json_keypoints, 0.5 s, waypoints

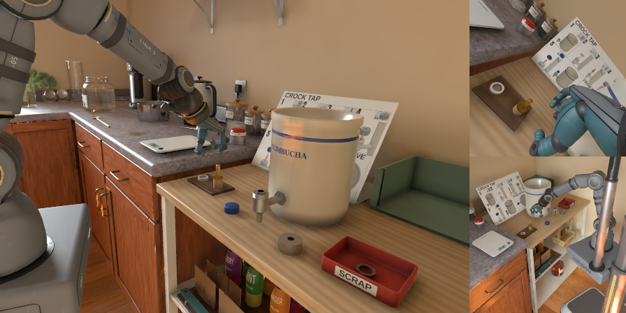R 478 214 978, 0 -1 -100, 95 31 0, 29, tips 13 11 91, 13 67 91, 5 37 62. Base. Camera 257 -519 1203, 35 89 -28, 93 -35 3
{"arm": {"points": [477.7, 215.0, 1098.3, 454.8, 206.7, 978.3, 501.0, 221.6, 978.3], "thumb": [13.1, 10.8, 90.9], "index": [13.1, 67.3, 91.3], "middle": [5.1, 36.5, 62.1]}, "base": [0.0, 0.0, 0.000]}

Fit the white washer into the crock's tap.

{"arm": {"points": [483.0, 329.5, 1018.1, 462.2, 315.9, 898.2, 503.7, 341.6, 898.0], "thumb": [13.0, 10.8, 90.9], "index": [13.1, 67.1, 91.3], "middle": [5.1, 36.5, 62.0]}, "base": [-0.1, 0.1, 0.000]}
